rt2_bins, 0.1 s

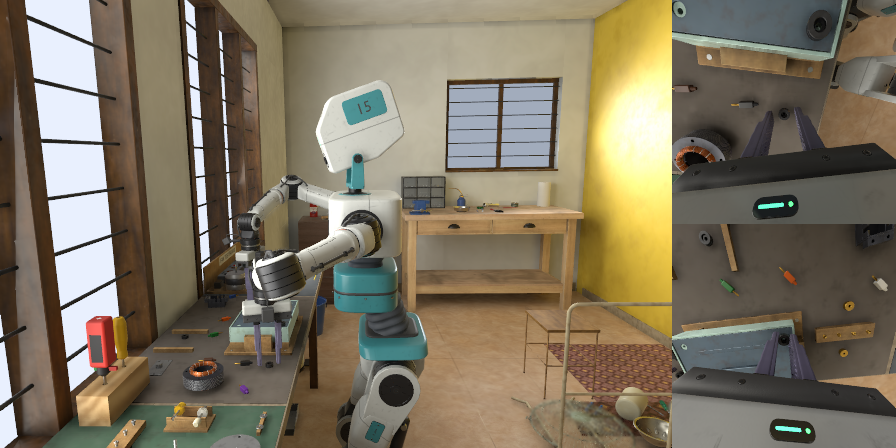R 428 -94 99, -1 0 -100, -23 -97 0, 20. L 307 226 23, 0 0 -100, -96 -28 0, 39. Base. Camera 43 1364 576, 6 -99 -15, -100 -6 -2

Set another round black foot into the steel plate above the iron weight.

0 128 128 126 128 128 128 254 129 128 127 128 128 128 254 128 128 128
